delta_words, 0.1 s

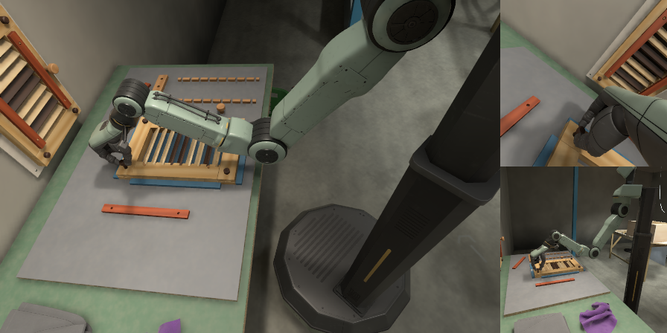R -448 670 528, -3 100 0, -99 -3 12, 4, tips 20 38 149, 21 70 150, 8 54 76, -14 52 67. Base. Camera 746, -8 81 58, 100 10 0

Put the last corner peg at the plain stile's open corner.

R down 3 close 4t501511497i502488496m500500500r500500500 B500500500
